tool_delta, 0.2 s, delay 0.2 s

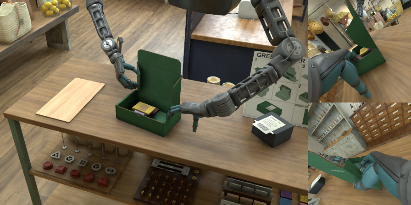R -65 793 1333, 88 41 -24, -36 24 -90, 41, tips 15 19 124, 21 78 125, 4 72 125, -13 72 122. L 126 869 1119, -29 95 14, 84 32 -44, 96, tips 15 12 123, 21 -103 125, 4 -107 125, -13 -107 122. Base. Camera 1776, 1 57 82, 100 -1 0

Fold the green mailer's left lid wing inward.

R496501489500500500495t500503501i500494501m501500500r500500500 L506507516493501499491t500501500i500512503m500511502r500500500 B500500500
